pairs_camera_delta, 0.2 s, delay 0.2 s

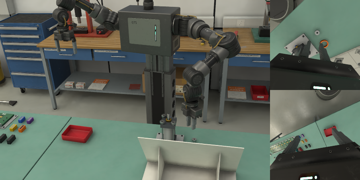R -401 -232 1752, 6 88 47, 90 15 -41, 110. L 294 186 1560, 6 89 46, 49 38 -78, 29. Camera 1018, -6 -88 -47

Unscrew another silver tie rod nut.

R: position x=-1 y=+0 z=+0 | L: position x=-78 y=-59 z=-46 rotation rx=+2.8 ry=+35.6 rz=+18.7
